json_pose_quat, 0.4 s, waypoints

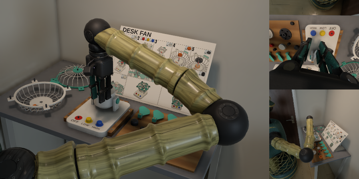R 542 -248 960, 4 -2 -100, 43 90 0, 26. Camera -397 -620 1543, 84 23 -49, 28 -96 4
{"arm": {"position": [0.542, -0.248, 0.960], "rotation": [0.021, 0.222, 0.975, -0.005], "gripper": 0.026}}

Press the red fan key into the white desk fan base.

{"arm": {"position": [0.554, -0.403, 0.929], "rotation": [0.138, 0.069, 0.988, -0.015]}}
